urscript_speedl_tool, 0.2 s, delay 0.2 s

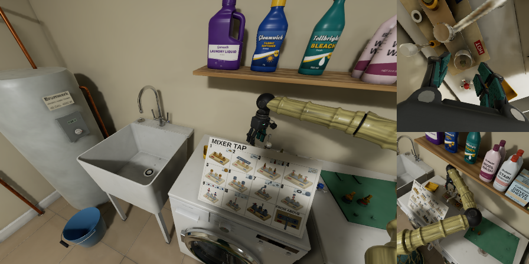R 334 489 650, 0 100 0, -91 0 -41, 62. Base. Camera 1477, 0 56 83, 100 0 0

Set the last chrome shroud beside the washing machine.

speedl(in_tool([-0.001, 0.000, 0.019, 0.00, 0.00, 0.00]), a=5)
rq_move(113)
set_base([0.000, 0.000, 0.00])
